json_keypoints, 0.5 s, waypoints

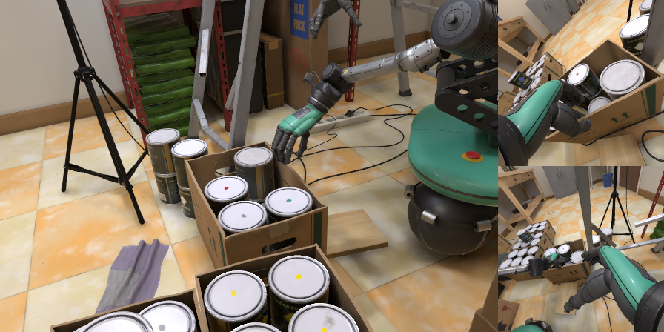R 465 -12 542, -33 68 -65, 93 37 -8, 96, tips 15 -12 123, 21 106 124, 4 106 125, -13 107 122, -28 104 102. L 512 285 286, 8 7 -99, -69 -72 -11, 40, tips 15 -19 124, 21 -75 126, 4 -74 125, -13 -75 122, -28 -77 110. Camera 235 1125 791, 37 -77 -52, -92 -39 -8
{"right": {"points": [504.2, -94.0, 620.4, 411.0, -33.3, 547.0, 518.4, 9.4, 537.5], "thumb": [14.9, -12.0, 123.1], "index": [21.1, 105.6, 124.2], "middle": [3.9, 106.3, 125.3], "ring": [-12.6, 106.7, 121.6], "little": [-28.1, 104.4, 102.2]}, "left": {"points": [502.0, 276.7, 405.6, 491.0, 263.6, 283.1, 532.3, 306.5, 289.4], "thumb": [14.8, -19.4, 124.0], "index": [21.1, -74.5, 125.7], "middle": [3.8, -74.1, 125.4], "ring": [-12.5, -75.4, 121.7], "little": [-27.7, -76.8, 109.6]}}

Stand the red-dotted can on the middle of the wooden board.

{"right": {"points": [504.3, -93.8, 620.5, 411.0, -33.1, 547.1, 518.4, 9.6, 537.5]}, "left": {"points": [502.2, 276.7, 408.5, 486.3, 258.6, 285.2, 537.2, 311.6, 293.0], "thumb": [14.8, -7.4, 124.9], "index": [21.1, -89.5, 124.2], "middle": [3.8, -82.6, 124.8], "ring": [-12.5, -78.8, 121.7], "little": [-27.7, -78.4, 109.1]}}
